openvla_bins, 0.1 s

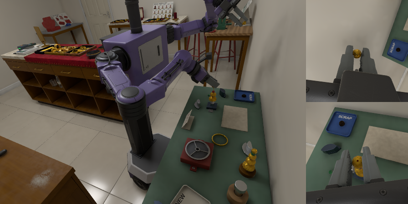R 303 -92 799, 83 44 34, 2 58 -81, 22. L 390 -350 707, 64 76 -12, -53 55 64, 16. Base. Camera 578, -13 -80 -58

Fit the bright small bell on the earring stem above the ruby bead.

128 129 129 128 128 128 54 128 128 128 128 128 128 33 128 128 128
